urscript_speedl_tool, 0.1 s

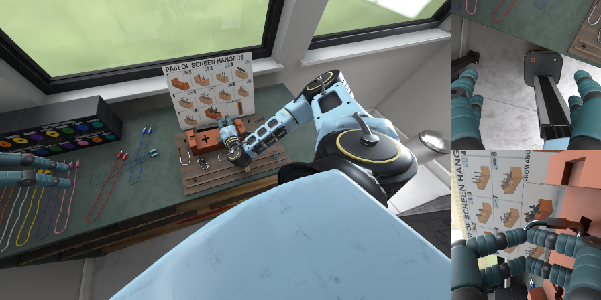R -11 512 456, -28 26 93, 17 96 -22, 0, tips 19 -6 108, 19 7 109, -19 5 107, -19 -5 108. L -342 251 62, 0 100 0, 81 0 59, 112, tips 19 66 131, 19 -66 131, -19 -66 131, -19 66 131. Base. Head -36 58. Camera 630, 0 85 52, 100 0 0

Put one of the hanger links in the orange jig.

speedl(in_tool([-0.002, 0.028, -0.013, -0.14, -0.02, -0.01]), a=5) # right
rq_move(255) # right
set_thumb([0.000, 0.000, 0.000]) # right
set_index([0.000, 0.000, 0.000]) # right
set_middle([0.000, 0.000, 0.000]) # right
set_ring([0.000, 0.000, 0.000]) # right
speedl(in_tool([0.000, 0.000, 0.000, 0.00, 0.00, 0.00]), a=5) # left
rq_move(0) # left
set_thumb([0.000, 0.000, 0.000]) # left
set_index([0.000, 0.000, 0.000]) # left
set_middle([0.000, 0.000, 0.000]) # left
set_ring([0.000, 0.000, 0.000]) # left
set_base([0.000, 0.000, 0.00])
set_head([0.00, 0.00])
